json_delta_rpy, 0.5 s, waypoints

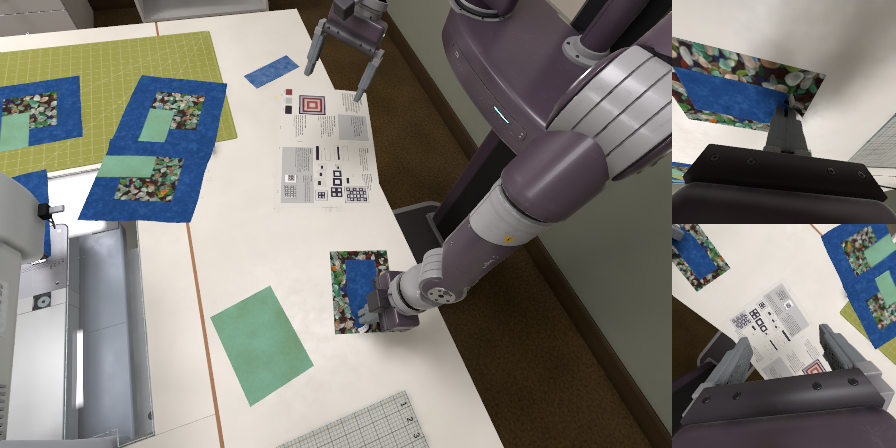R 390 -117 243, 37 17 -91, 74 -65 18, 94. L 435 278 17, 34 -7 -94, 21 98 0, 3. Camera 602 391 676, -23 -43 -87, -94 32 9

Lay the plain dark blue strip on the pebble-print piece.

{"right": {"position": {"x": 0.8, "y": 0.7, "z": -0.2}, "rotation": {"roll": 0.0, "pitch": 0.1, "yaw": 0.0}}, "left": {"position": {"x": 4.4, "y": 2.7, "z": 17.2}, "rotation": {"roll": 1.3, "pitch": 0.5, "yaw": 0.7}, "grip": 0.32}}
